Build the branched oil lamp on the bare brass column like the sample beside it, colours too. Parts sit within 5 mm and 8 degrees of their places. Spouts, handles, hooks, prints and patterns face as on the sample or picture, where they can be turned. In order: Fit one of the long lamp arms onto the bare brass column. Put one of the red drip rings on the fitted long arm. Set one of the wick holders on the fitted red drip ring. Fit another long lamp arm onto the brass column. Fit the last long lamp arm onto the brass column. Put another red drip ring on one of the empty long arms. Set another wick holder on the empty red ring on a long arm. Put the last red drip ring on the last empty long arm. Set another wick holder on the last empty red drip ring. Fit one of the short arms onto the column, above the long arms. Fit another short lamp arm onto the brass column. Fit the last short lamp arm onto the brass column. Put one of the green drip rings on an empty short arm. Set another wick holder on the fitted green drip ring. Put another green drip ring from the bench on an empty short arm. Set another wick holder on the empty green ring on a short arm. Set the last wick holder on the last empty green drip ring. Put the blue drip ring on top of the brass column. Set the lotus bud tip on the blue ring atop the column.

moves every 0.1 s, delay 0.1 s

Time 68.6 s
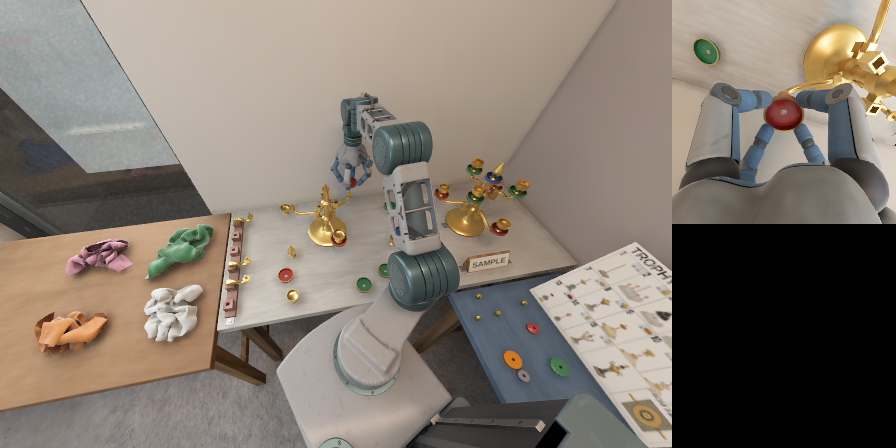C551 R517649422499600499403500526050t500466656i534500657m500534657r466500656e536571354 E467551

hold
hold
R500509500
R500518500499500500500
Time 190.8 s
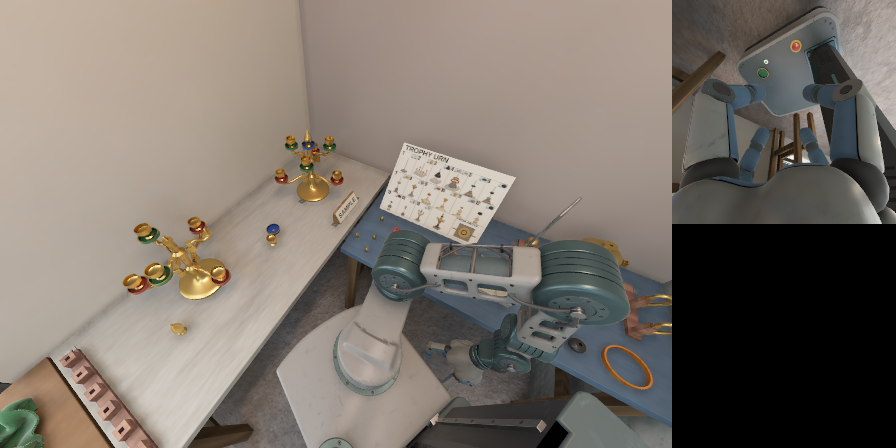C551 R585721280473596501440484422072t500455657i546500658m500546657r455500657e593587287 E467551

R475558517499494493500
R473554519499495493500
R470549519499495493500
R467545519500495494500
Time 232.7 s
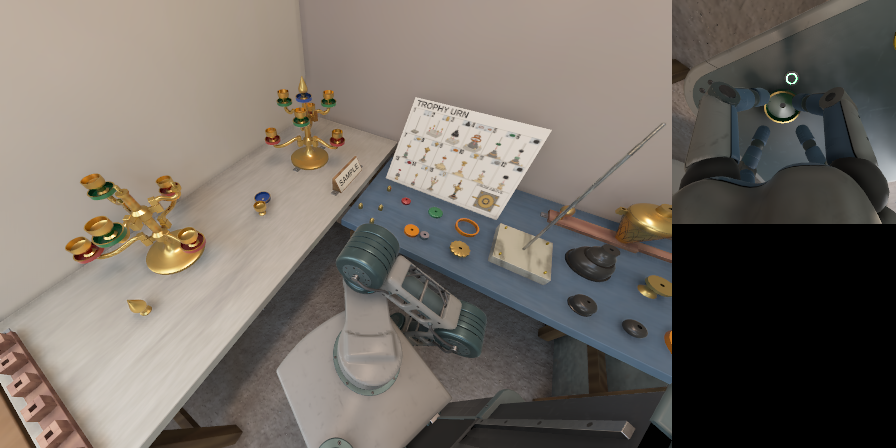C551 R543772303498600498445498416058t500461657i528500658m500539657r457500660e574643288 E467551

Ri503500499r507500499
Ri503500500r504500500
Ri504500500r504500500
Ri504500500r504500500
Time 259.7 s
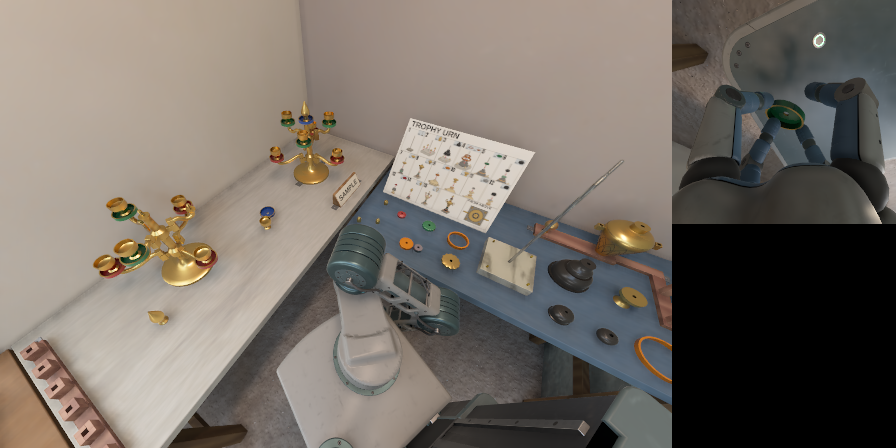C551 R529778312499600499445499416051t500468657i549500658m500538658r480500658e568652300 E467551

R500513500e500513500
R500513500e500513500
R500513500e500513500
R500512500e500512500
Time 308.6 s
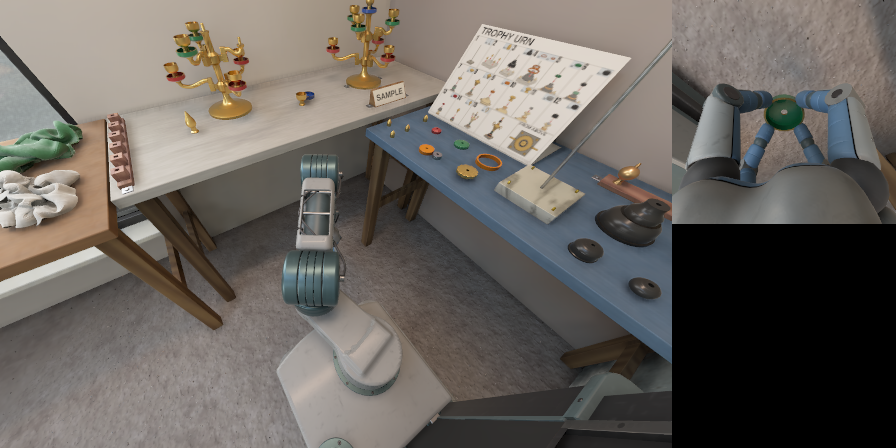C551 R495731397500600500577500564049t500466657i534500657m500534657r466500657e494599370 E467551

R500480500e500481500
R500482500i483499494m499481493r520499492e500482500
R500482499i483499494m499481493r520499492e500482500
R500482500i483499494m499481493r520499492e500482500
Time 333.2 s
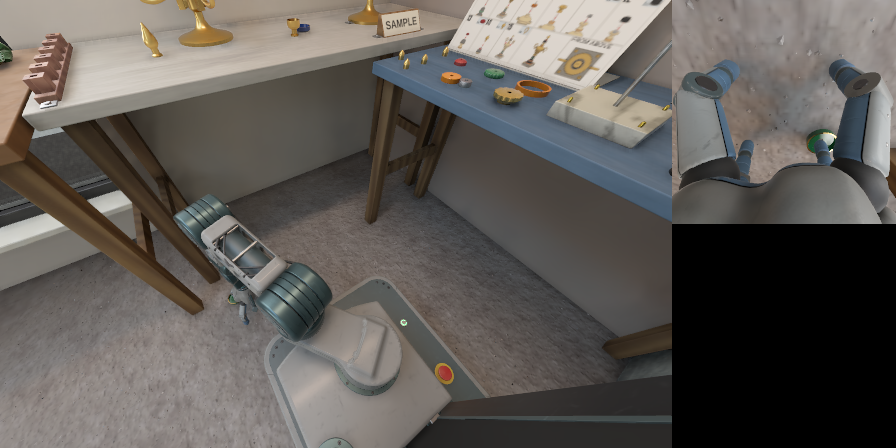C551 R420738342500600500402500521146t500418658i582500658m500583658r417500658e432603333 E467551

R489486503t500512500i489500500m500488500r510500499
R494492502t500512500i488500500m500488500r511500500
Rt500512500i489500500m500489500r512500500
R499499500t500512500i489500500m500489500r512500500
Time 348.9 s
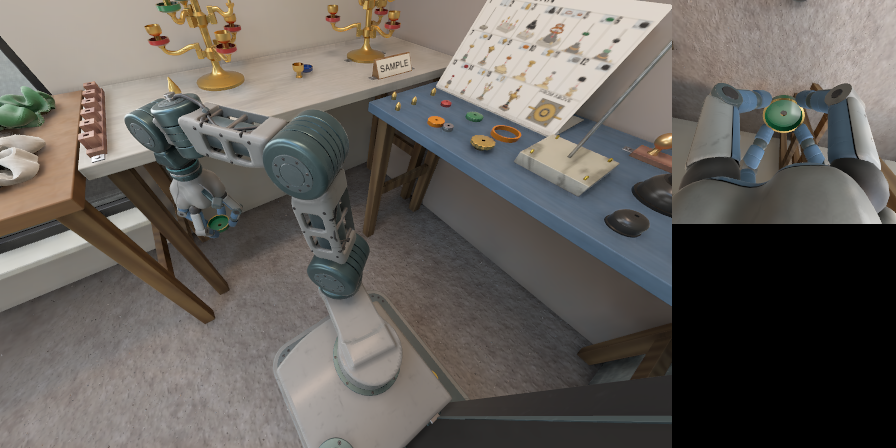C551 R427620348500600500400500495050t500465657i534500657m500534657r465500657e494553320 E467551

R500479500i481502493m499481493r519502493e500479500
R500480500i481502493m499481493r519502493e500479500
R500479500i481502493m499481493r519502493e500479500
R500478500i481502493m499481493r519502493e500479500
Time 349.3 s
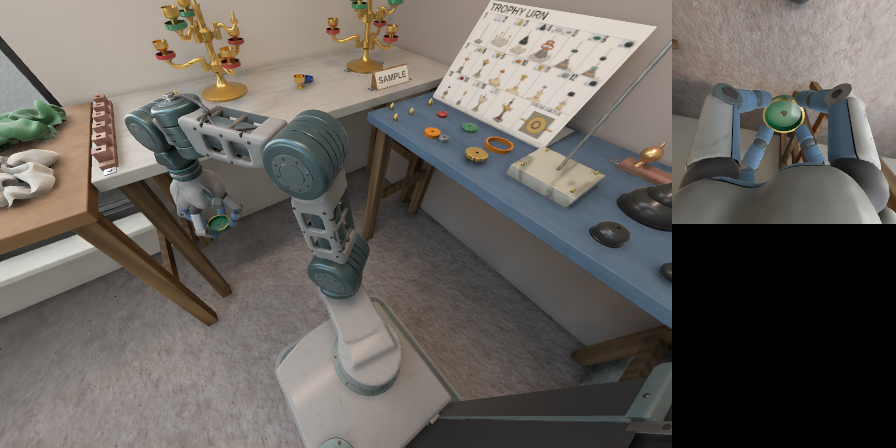C551 R427620348500600500400500495050t500465657i534500657m500534657r465500657e494553320 E467551

R500479500i481502493m499481493r519502493e500479500
R500480500i481502493m499481493r519502493e500479500
R500479500i481502493m499481493r519502493e500479500
R500478500i481502493m499481493r519502493e500479500
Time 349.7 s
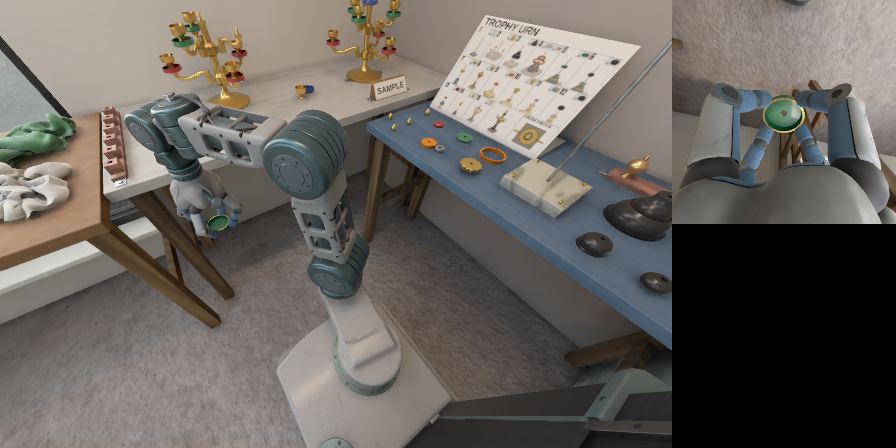C551 R427620348500600500400500495050t500465657i534500657m500534657r465500657e494553320 E467551

R500479500i481502493m499481493r519502493e500479500
R501480500i481502493m499481493r519502493e500479500
R501479500i481502493m499481493r519502493e500479500
R500478500i481502493m499481493r519502493e500479500
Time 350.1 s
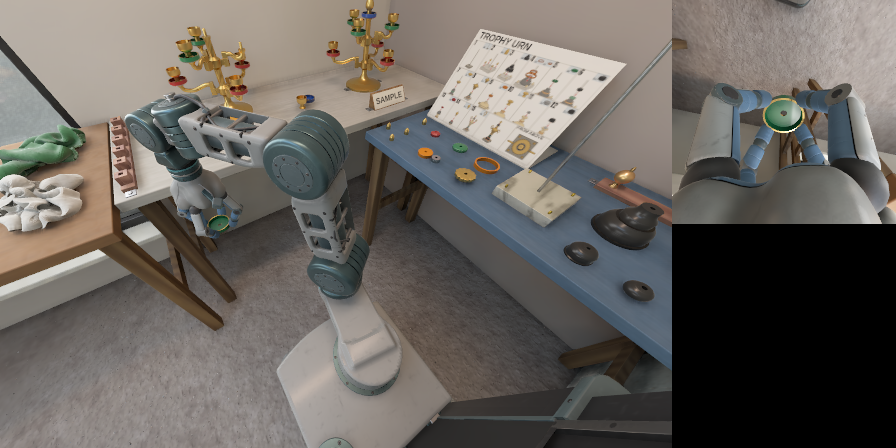C551 R427620348500600500400500495050t500465657i534500657m500534657r465500657e494553320 E467551

R500480500i481502493m499481493r519502493e499479500
R500479500i481502493m499481493r519502493e499479500
R500478500i481502493m499481493r519502493e500479500
R500479500i481502492m499481493r519503493e500479500
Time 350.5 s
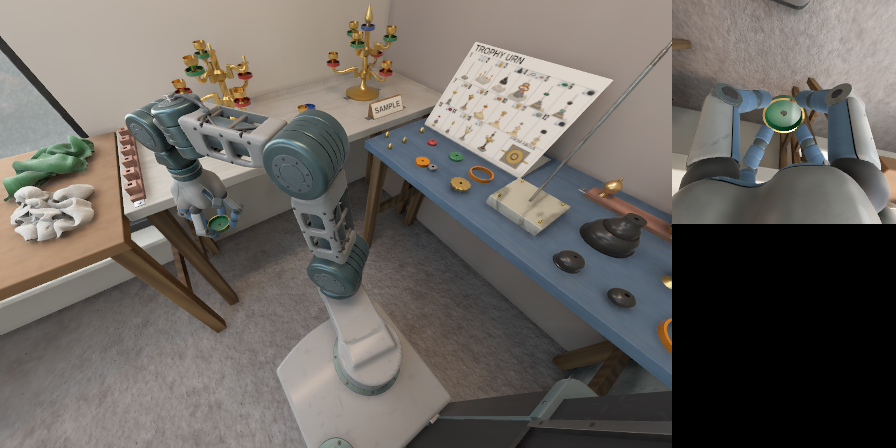C551 R427620348500600500400500495050t500465657i534500657m500534657r465500657e494553320 E467551

R500480500i481503492m499481493r519503493e500479500
R500479500i481503493m499481493r519503493e500479500
R500478500i481503493m499481493r519503493e500479500
R500479500i481503493m499481493r519503493e500479500
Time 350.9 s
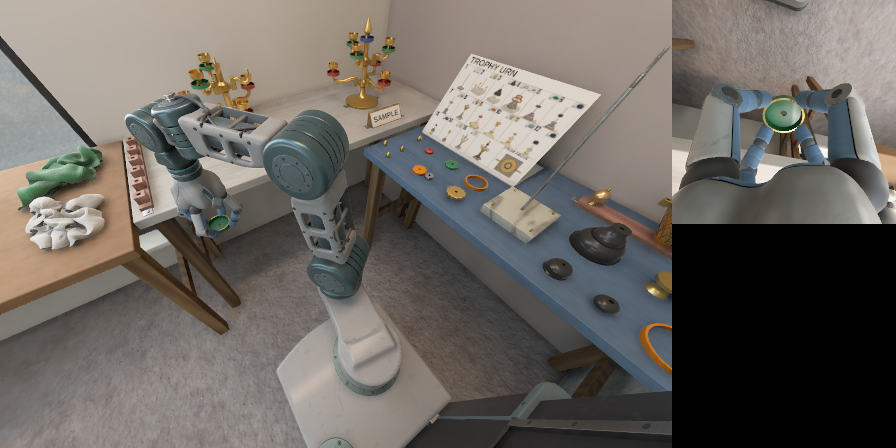C551 R427620348500600500400500495050t500465657i534500657m500534657r465500657e494553320 E467551

R500479500i481503493m499481493r519503493e500479500
R500479500i481503493m499481493r519503493e500479500
R500479500i481503493m499481493r519503493e500479500
R500478500i481503493m499481493r519503493e500479500
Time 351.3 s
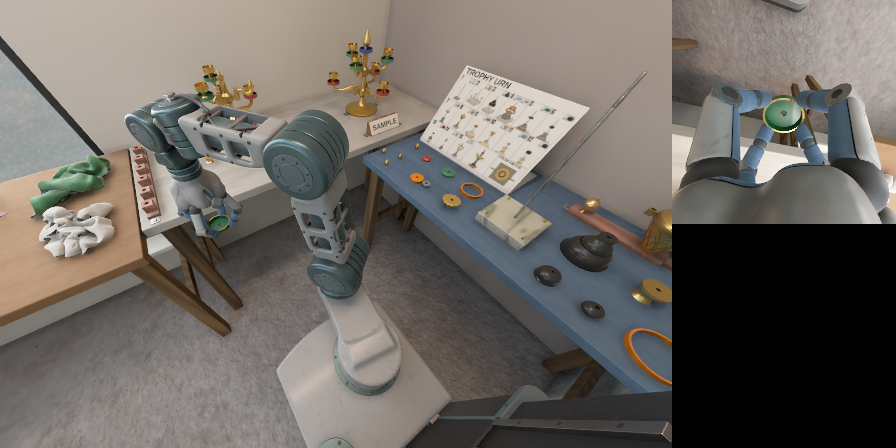C551 R427620348500600500400500495050t500465657i534500657m500534657r465500657e494553320 E467551

R500479500i481503493m499481493r519503493e500479500
R500480500i481503493m499481493r519503493e500479500
R500482500i481503492m499481492r519503492e500479500
R500484500i481503492m499481492r519503492e500479500
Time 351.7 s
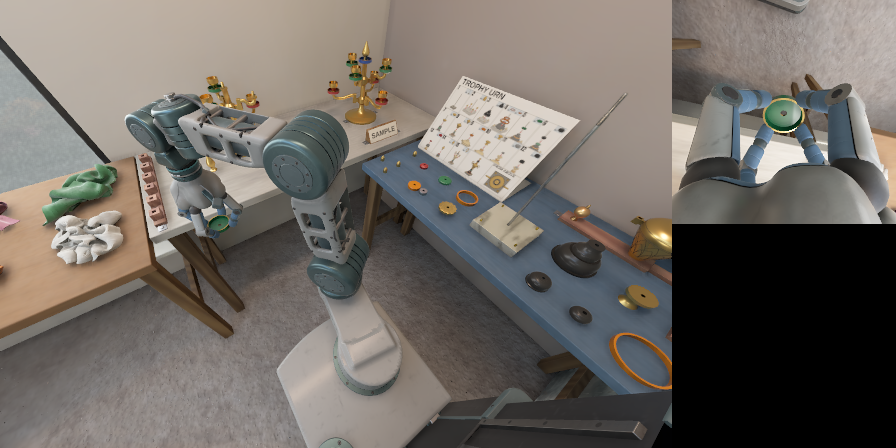C551 R427621348500600500400500495050t500465657i534500657m500534657r465500657e494553320 E467551

R500488500i481503493m499481493r519503493e500484500
R501492500i481503493m499481493r519503493e500490500
R500495500i481503493m499481493r519503493e500495500
Ri481503492m499481493r519503493
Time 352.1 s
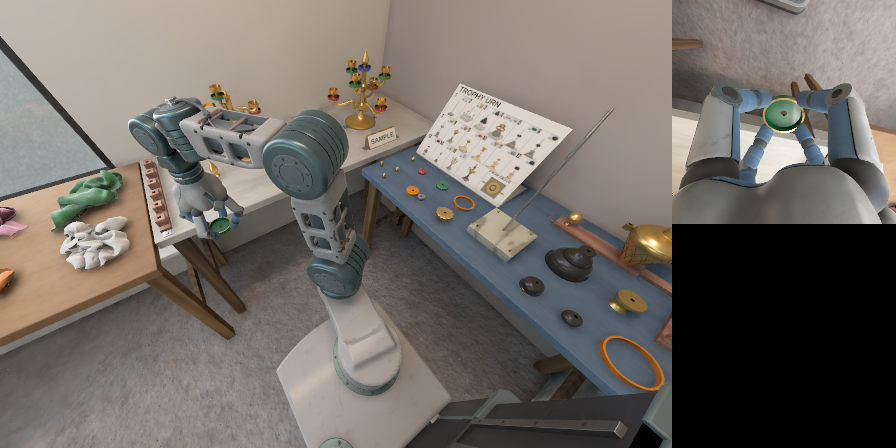C551 R427622348500600500400500495050t500465657i534500657m500534657r466500657e493552320 E467551

R500498500i481503492m499481493r519503493
Ri481503492m499481493r519503493
Ri481503493m499481493r519503493
Ri481503493m499481493r519503493
R500499500i481503493m499481493r519503493
R500495500i481503493m499481493r519503493e500496500
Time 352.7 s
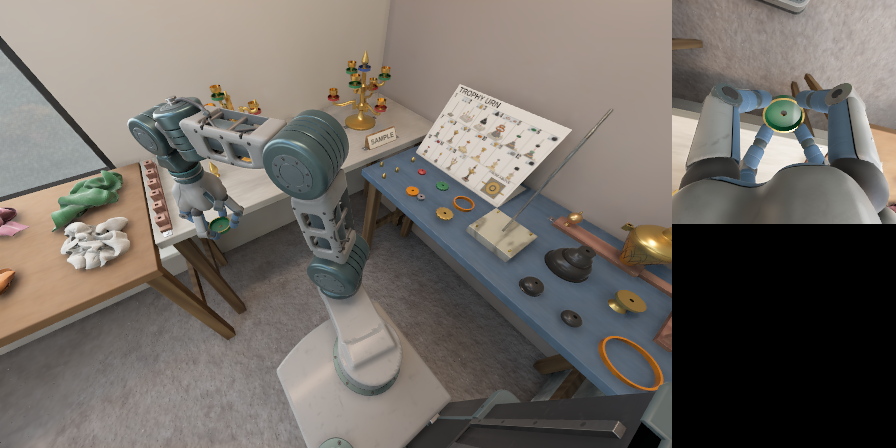C551 R427622348500600500400500495050t500465657i534500657m500534657r465500657e494551320 E467551

R500490500i481503493m499481493r519503493e500490500
R500484500i481503493m499481493r519503493e500483500
R500479500i481503493m499481493r519503493e500480500
R500473500i481503493m499481493r519503493e500479500
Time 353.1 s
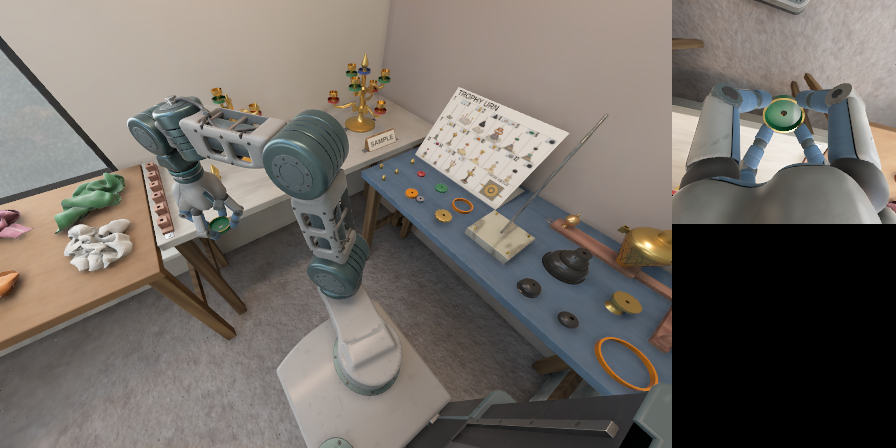C551 R427622348500600500400500495050t500465657i534500657m500534657r465500657e494552320 E467551

R501474500i481503493m499481493r519503493e500479500
R500477500i481503493m499481493r519503493e500479500
R500479500i481503492m499481493r519503493e500479500
R500479500i481503492m499481493r519503493e500479500
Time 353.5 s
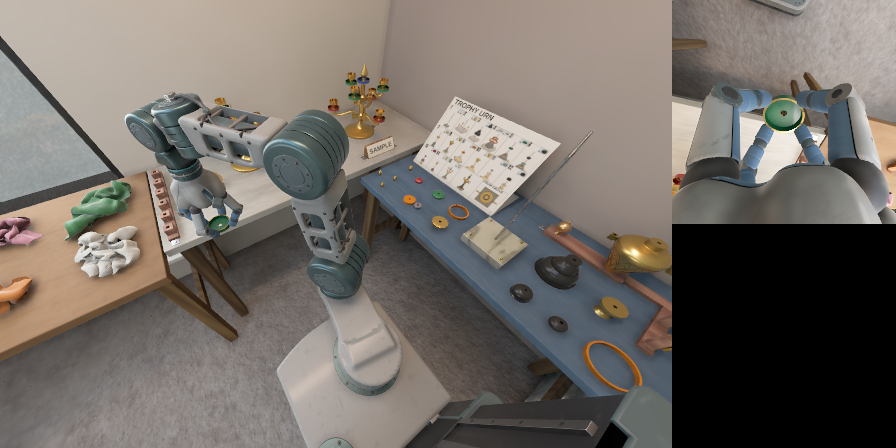C551 R427620348500600500400500495050t500465657i534500657m500534657r465500657e494551320 E467551

R500479500i481503493m499481493r519503493e500479500
R500478500i481503493m499481493r519503493e500479500
R500478500i481503493m499481493r519503493e500479500
R500479500i481503493m499481493r519503493e500479500
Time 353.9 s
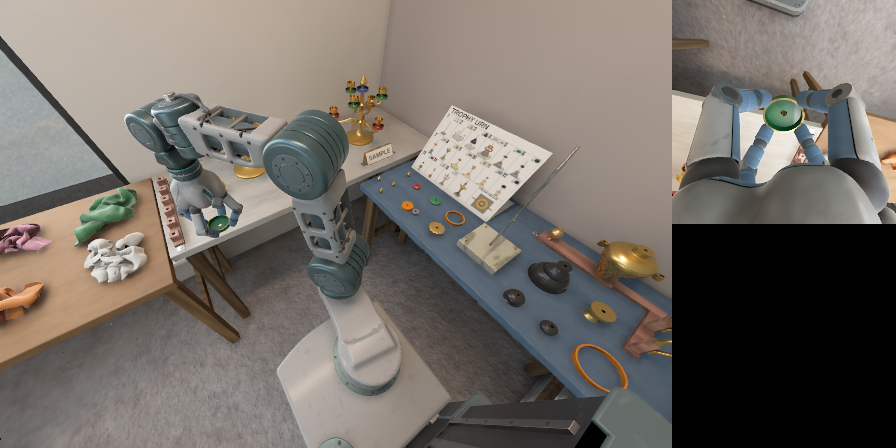C551 R427620348500600500400500495050t500465657i534500657m500534657r465500657e494551320 E467551

R500480500i481503493m499481493r519503493e500479500
R500480500i481503493m499481493r519503493e500479500
R500479500i481503493m499481493r519503493e500479500
R500479500i481503493m499481493r519503493e500479500
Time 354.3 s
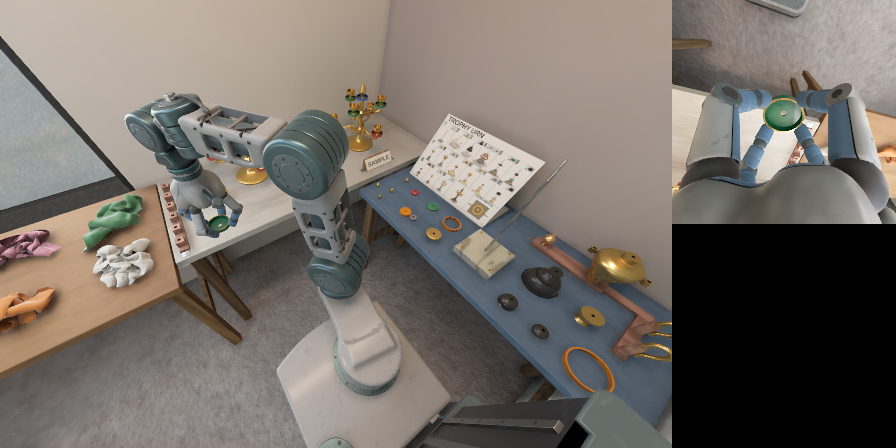C551 R427620348500600500400500495050t500465657i534500657m500534657r465500657e494551320 E467551

R500479500i481503493m499481493r519503493e500479500
R500483500i481503493m499481493r519503493e500479500
R500488500i481503493m499481493r519503493e500482500
Ri481503493m499481493r519503493
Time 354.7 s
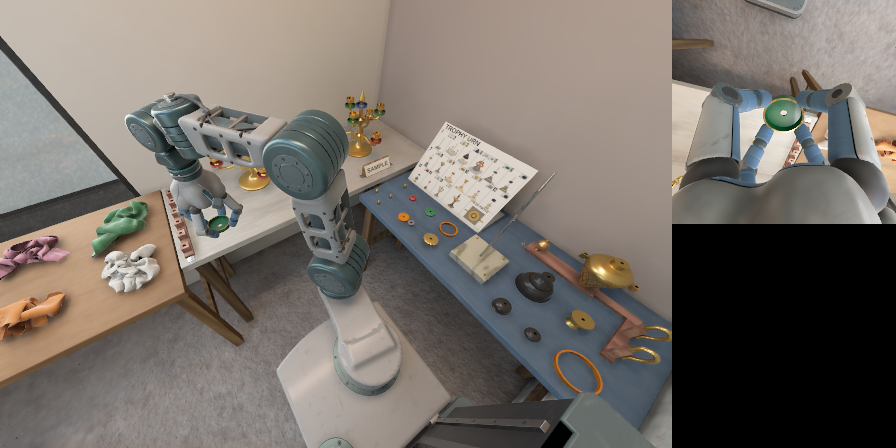C551 R427621348500600500400500495050t500465657i534500657m500534657r465500657e493552320 E467551

Ri481503493m499481493r519503493
Ri481503493m499481493r519503493
Ri481503493m499481493r519503493
Ri481503493m499481493r519503493
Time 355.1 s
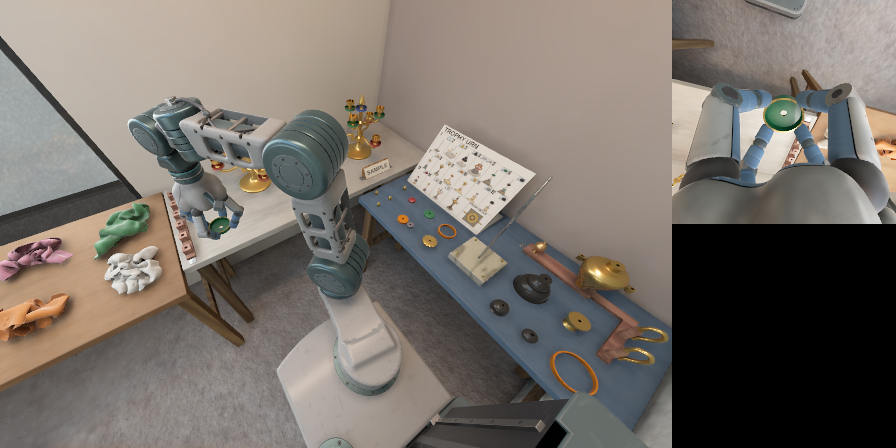C551 R427622348500600500400500495050t500465657i534500657m500534657r465500657e493551320 E467551

Ri481503493m499481493r519503493
Ri481503493m499481493r519503493 B505500497
Ri481503493m499481493r519503493 B514500491
Ri481503493m499481493r519503493 B525500484
Ri481503493m499481493r519503493 B535499478
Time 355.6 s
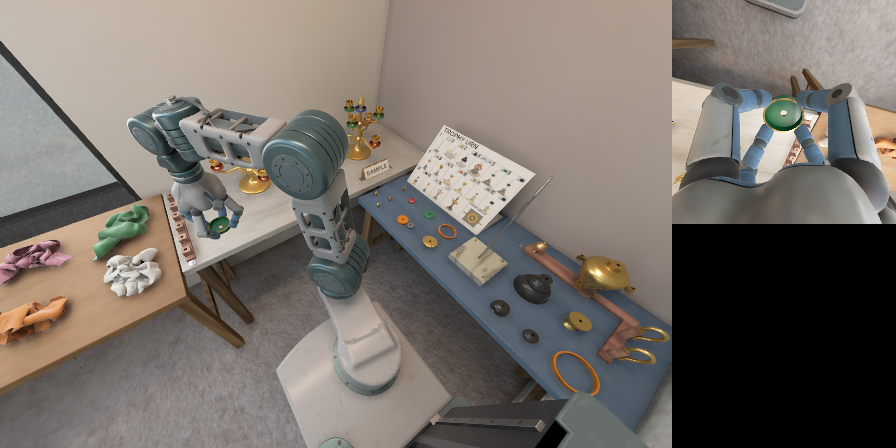C551 R426622348499600500400499495050t500465657i534500657m500534657r465500657e493551321 E467551

Ri481503493m499481493r519503493 B544499472
Ri481503493m499481493r519503493 B551498468
R500500502i481503493m499481493r519503493 B558498465
Ri481503493m499481493r519503493 B562498463
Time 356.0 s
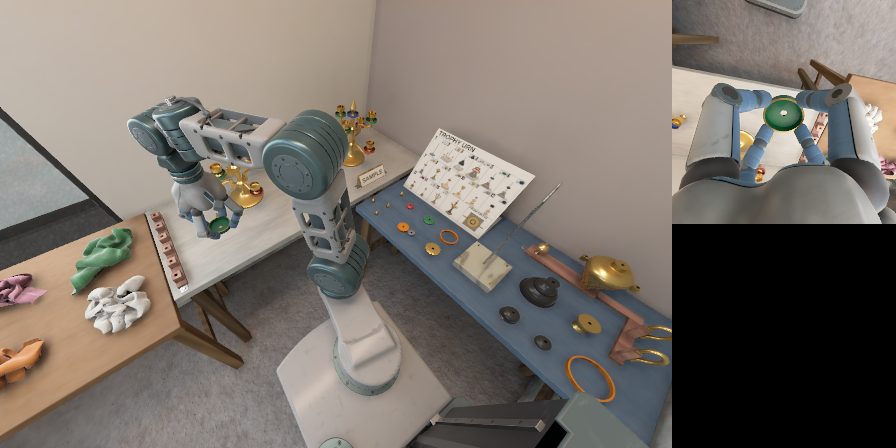C551 R427622348500600500400500495050t500465657i534500657m500534657r465500657e493551320 E467551

R501500501i481503493m499481493r519503493 B565498462
Ri481503493m499481493r519503493 B566497459
Ri481503493m499481493r519503493 B565497460
Ri481503493m499481493r519503493 B561498463
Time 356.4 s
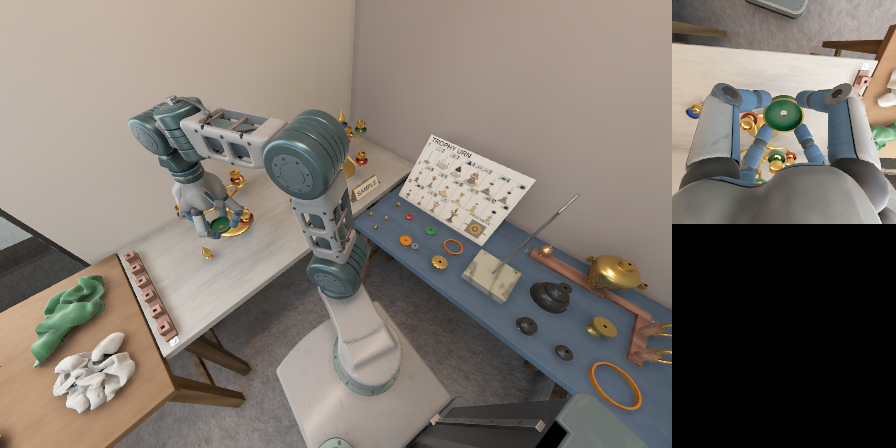C551 R427622348500600500400500495050t500465657i534500657m500534657r465500657e494551320 E467551

Ri481503493m499481493r519503493 B557498467
Ri481503493m499481493r519503493 B551498469
R500499500i481503493m499481493r519503493 B543499474
Ri481503493m499481493r519503493 B534499481
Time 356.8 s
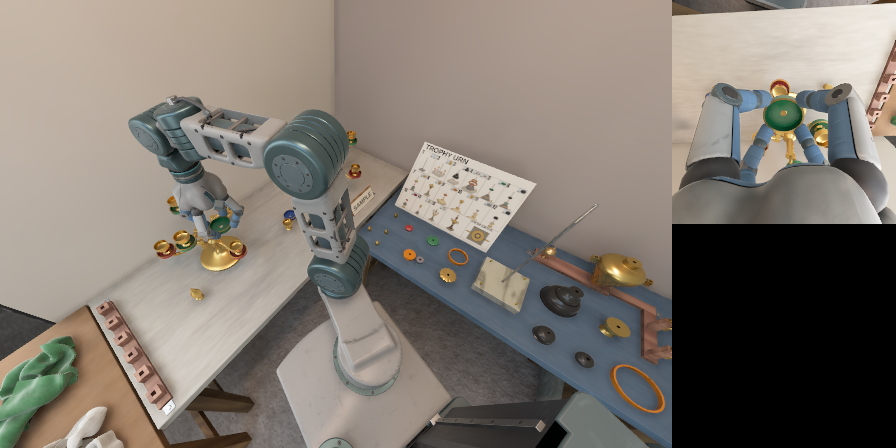C551 R427622348500600500400500495050t500465657i534500657m500534657r465500657e494551320 E467551

Ri481503493m499481493r519503493 B525499486
Ri481503493m499481493r519503493 B514500492
Ri481503493m499481493r519503493
Ri481503493m499481493r519503493
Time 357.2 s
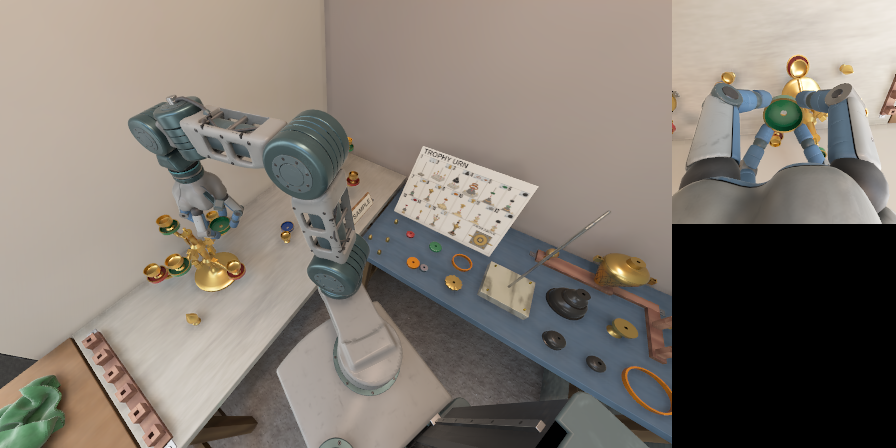C551 R427622347500600500400500495050t500465657i534500657m500534657r465500657e494552319 E467551

Ri481503493m499481493r519503493
Ri481503493m499481493r519503493
Ri481503493m499481493r519503493
Ri481503493m499481493r519503493
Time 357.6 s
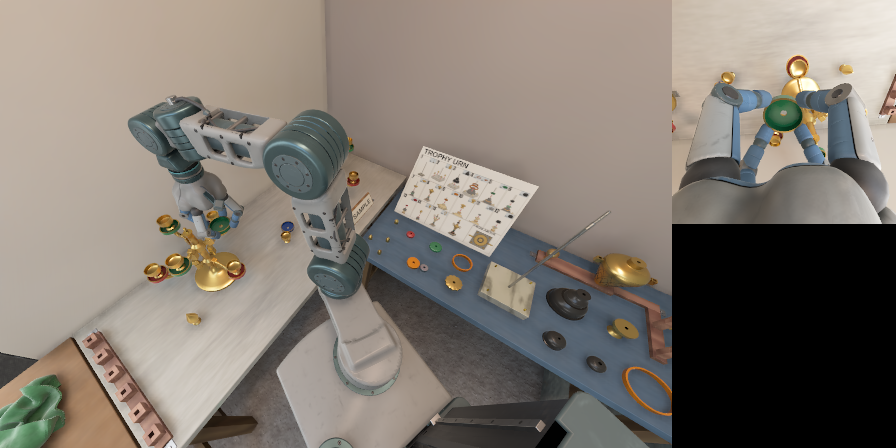C551 R427622348500600500400500495050t500465657i534500657m500534657r465500657e494551320 E467551

Ri481503493m499481493r519503493
R500500500i481503493m499481493r519503493
Ri481503493m499481493r519503493
Ri481503493m499481493r519503493
Ri481503493m499481493r519503493
R497501505500502500500i481503493m499481493r519503493
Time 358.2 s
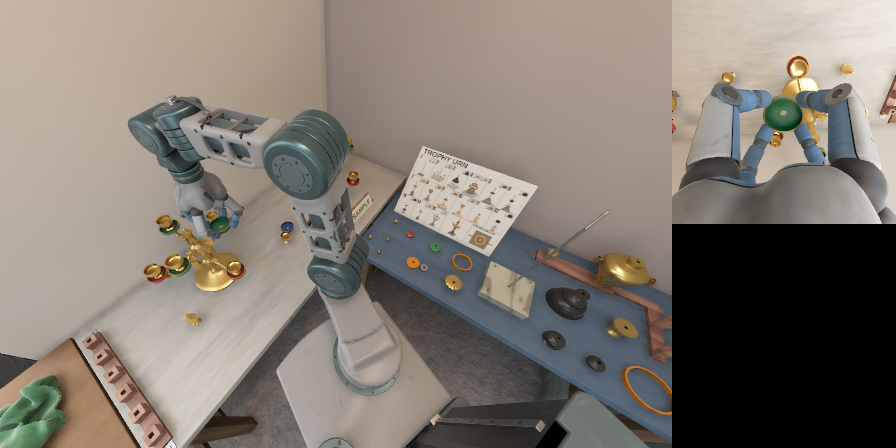C551 R427622348500600500400500495050t500465657i534500657m500534657r465500657e494551320 E467551

R493503512500504500500i481503493m499481493r519503493
R490505517500506500500i481503493m499481493r519503493
R489506519500508500500i481503493m499481493r519503493
R488506520500509500500i481503493m499481493r519503493
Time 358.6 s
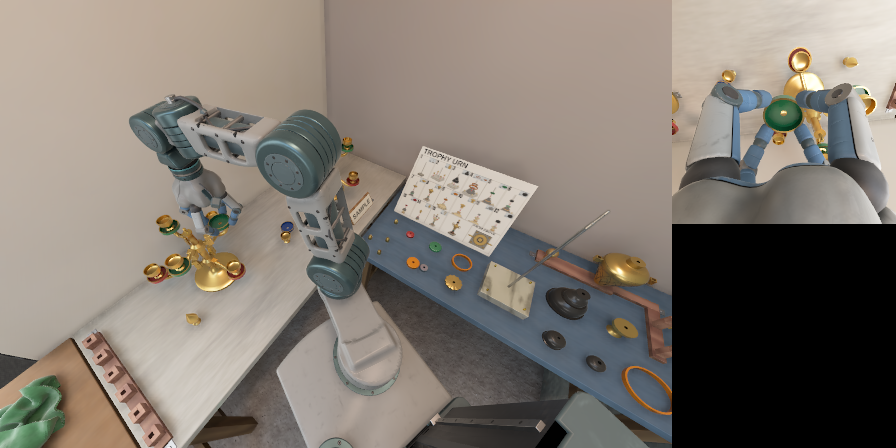C551 R424623352500600500400500500050t500465657i534500657m500534657r465500657e490552322 E467551

R488507520499509501500i481503493m499481493r519503493
R489508519499509501500i481503493m499481493r519503493
R490509517499508501500i481503493m499481493r519503493
R493508512500505501500i481503493m499481493r519503493
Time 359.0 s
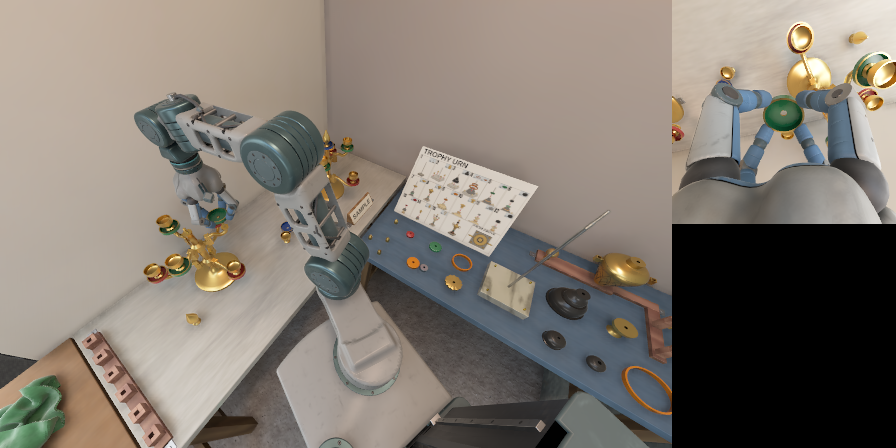C551 R419626360499600499401500514050t500465657i534500657m500534657r465500657e483555327 E467551

R496506507500503500500i481503493m499481493r519503493
Ri481503493m499481493r519503493
Ri481503493m499481493r519503493
Ri481503493m499481493r519503493
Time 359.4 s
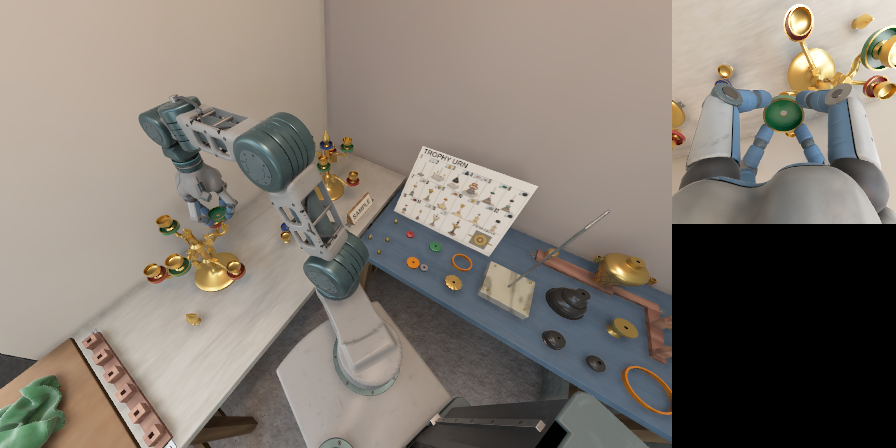C551 R417629364499600498402500519050t500465657i534500657m500534657r465500657e480556329 E467551

Ri481503493m499481493r519503493
Ri481503493m499481493r519503493
R500500500i481503493m499481493r519503493
Ri481503493m499481493r519503493
Ri481503493m499481493r519503493
R500500500i481503493m499481493r519503493
R500507500i481503493m499481493r519503493
R500516500i481503493m499481493r519503493
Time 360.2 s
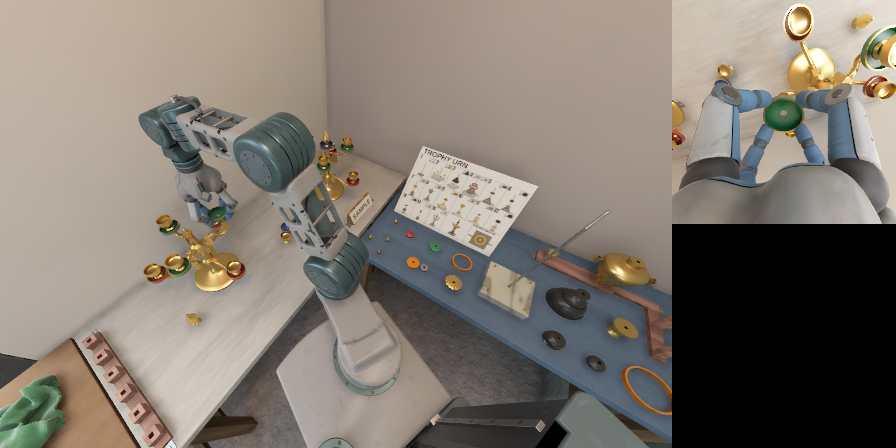C551 R417629364499600498402499519050t500465657i534500657m500534657r465500657e480556329 E467551

R500520500i481503493m499481493r519503493
R500518500500500501500i481503493m499481493r519503493
R500514500i481503493m499481493r519503493
R500511500i481503493m499481493r519503493
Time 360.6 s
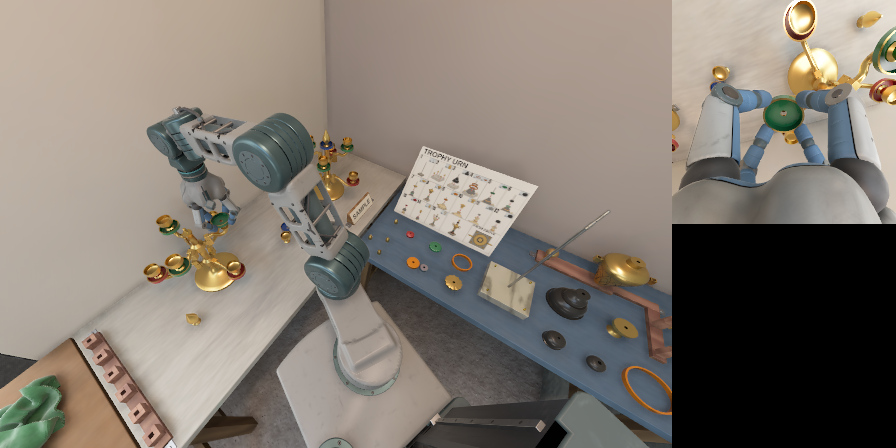C551 R417636364499600498402499519050t500465657i534500657m500534657r465500657e479557330 E467551

R500511500i481503493m499481493r519503493
R500510500i481503493m499481493r519503493
R500506500i481503493m499481493r519503493
Ri481503493m499481493r519503493
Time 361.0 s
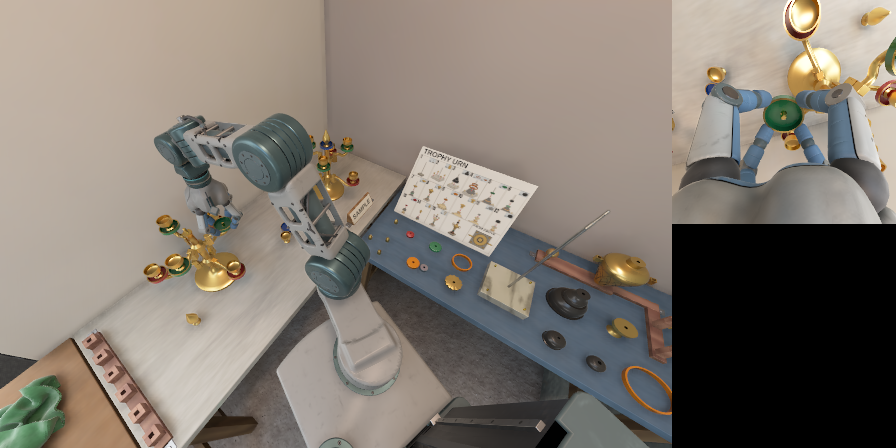C551 R417641364498600498402499519050t500465657i534500657m500534657r465500657e479558330 E467551

Ri481503493m499481493r519503493
Ri481503493m499481493r519503493
Ri481503493m499481493r519503493
Ri481503493m499481493r519503493
Rt500508498i483502494m499484494r516502494
Rt500503499i493501498m500493498r507501498
Rt500499500i501500500m500501500r499500500
Rt500497500i503500500m500503500r497500500
R500501500t500496500i504500500m500504500r496500500
Rt500492500i509500500m500509500r492500500
